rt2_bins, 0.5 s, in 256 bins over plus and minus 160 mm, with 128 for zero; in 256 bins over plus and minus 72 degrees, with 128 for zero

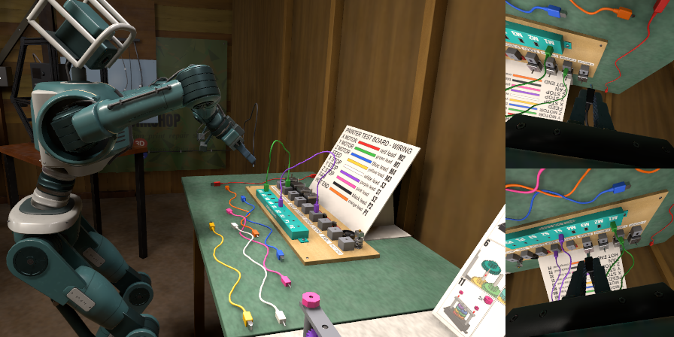R 529 -43 180, 70 0 -71, 0 100 -1, 13. L 544 158 181, 70 0 -71, 1 100 0, 13. Base. Camera 209 -1224 467, 26 93 -25, 97 -26 3

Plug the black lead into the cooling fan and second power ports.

0 128 128 128 128 128 128 255 128 128 128 128 128 128 255 128 107 128
